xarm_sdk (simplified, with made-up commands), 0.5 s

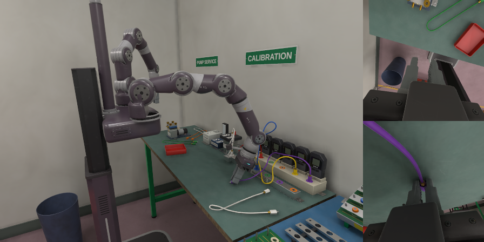R 415 -329 21, -37 16 -92, -42 -91 1, 12. L 294 396 304, 0 0 -100, 10 -99 0, 23. Base. Camera -150 -1020 533, 40 88 -25, 91 -42 -5
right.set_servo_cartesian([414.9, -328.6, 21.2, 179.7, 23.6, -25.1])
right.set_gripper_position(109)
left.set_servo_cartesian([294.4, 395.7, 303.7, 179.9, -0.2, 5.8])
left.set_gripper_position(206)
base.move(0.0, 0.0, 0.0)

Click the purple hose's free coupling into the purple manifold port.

right.set_servo_cartesian([414.6, -332.1, 52.2, 179.8, 22.6, -25.0])
right.set_gripper_position(0)
left.set_servo_cartesian([294.5, 395.7, 303.7, 179.9, -0.2, 5.8])
base.move(0.1, 0.0, 0.0)
